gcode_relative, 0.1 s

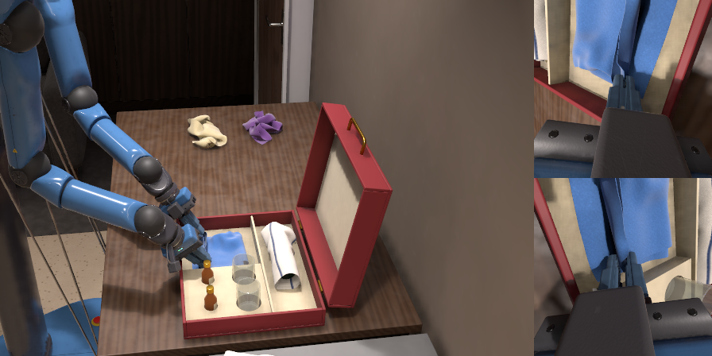R 453 -261 42, 57 25 -78, 81 1 59, 11. L 446 -137 43, 57 -23 -79, -81 -1 -59, 2. Base. Camera 420 -1666 1172, 12 84 -53, 99 -13 1

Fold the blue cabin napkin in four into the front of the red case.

T1 G91 G1 X0.0 Y0.0 Z0.0 A0.0 B0.0 C0.0 S17.2
T2 G91 G1 X0.6 Y0.3 Z-0.5 A-0.1 B0.0 C-0.1 S14.7
